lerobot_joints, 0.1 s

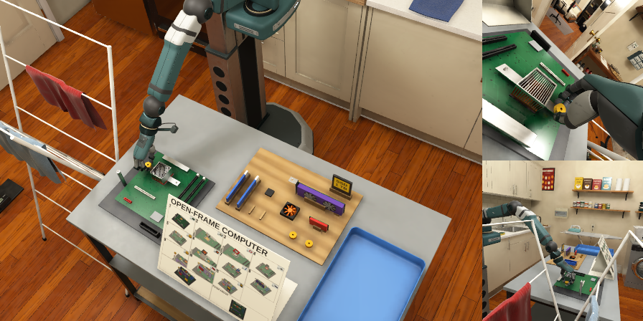R joints 95 66 67 10 -2, 15 -722 51, -2 1 -100, -6 -100 0, 15, tips 12 34 123, 24 62 125, 6 66 124. Torso joints 750. Base. Camera 986 -1328 1547, -38 43 -82, 83 55 -9
{"j1.pos": 94.7, "j2.pos": 66.3, "j3.pos": 66.7, "j4.pos": 10.1, "j5.pos": -1.7, "grip.pos": 15, "thumb_x.pos": 11.8, "thumb_y.pos": 34.3, "thumb_z.pos": 123.4, "index_x.pos": 24.2, "index_y.pos": 62.0, "index_z.pos": 125.3, "middle_x.pos": 6.4, "middle_y.pos": 66.3, "middle_z.pos": 124.4, "t1.pos": 749.7, "forward.pos": 0.0, "left.pos": 0.0, "turn_left.pos": 0.0}

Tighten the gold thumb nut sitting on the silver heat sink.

{"j1.pos": 95.0, "j2.pos": 65.8, "j3.pos": 67.7, "j4.pos": 9.4, "j5.pos": 1.7, "grip.pos": 0, "thumb_x.pos": 23.0, "thumb_y.pos": 64.3, "thumb_z.pos": 109.4, "index_x.pos": 21.1, "index_y.pos": 45.5, "index_z.pos": 118.7, "middle_x.pos": 5.7, "middle_y.pos": 50.6, "middle_z.pos": 117.7, "t1.pos": 749.8, "forward.pos": 0.0, "left.pos": 0.0, "turn_left.pos": 0.0}
